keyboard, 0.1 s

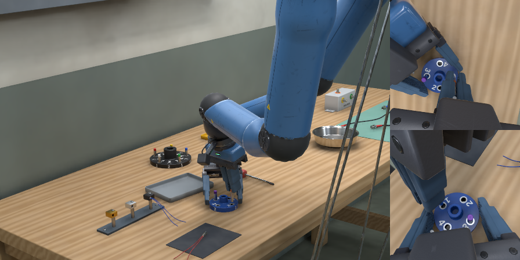R 53 663 1557, 1 63 -77, -100 1 0, 74. L 78 621 1540, 19 97 17, 68 0 -73, 7. Base. Camera 685, -1 29 96, 100 3 0

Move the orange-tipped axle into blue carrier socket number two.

R> x14 L> a1 s1 q4 x6
